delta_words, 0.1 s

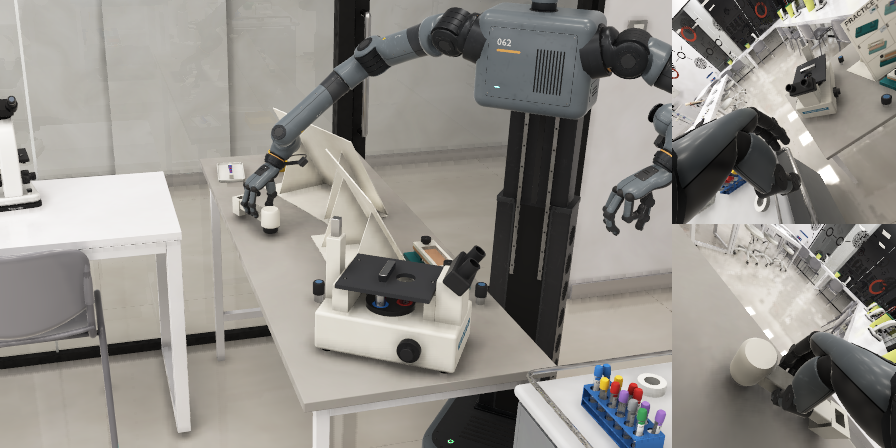R -202 1002 2444, 0 100 -1, -81 -1 -59, 24, tips 17 28 123, 25 68 125, 6 68 124, -13 42 57. L 613 723 1720, -1 100 1, 96 1 28, 45, tips 17 -16 123, 26 -78 125, 6 -78 124, -13 -40 67. Base. Camera 1059, 1 39 92, 100 -2 0

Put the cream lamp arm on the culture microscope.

R right 4 up 30 near 23 ccw 4 close 15t504532487i498482494m500485495r500499501 L left 30 down 21 away 37 cw 5 open 1t500500500i500500500m500500500r500500500 B500500500
